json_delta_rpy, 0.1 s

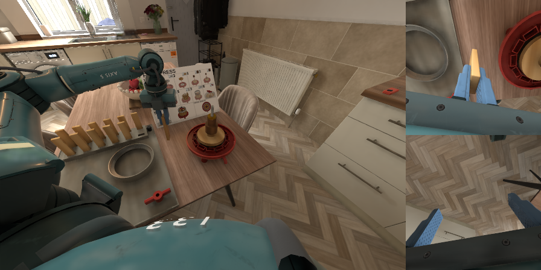R 327 -352 342, 0 0 -100, 0 100 0, 110. L 420 354 188, 0 0 -100, 50 -87 0, 11. Base. Head 26 43. Camera 104 36 507, 66 32 -68, 43 -90 0

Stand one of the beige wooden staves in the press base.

{"left": {"position": {"x": 2.8, "y": -10.0, "z": 0.1}, "rotation": {"roll": -0.2, "pitch": -0.1, "yaw": 4.0}, "grip": 0.00}}
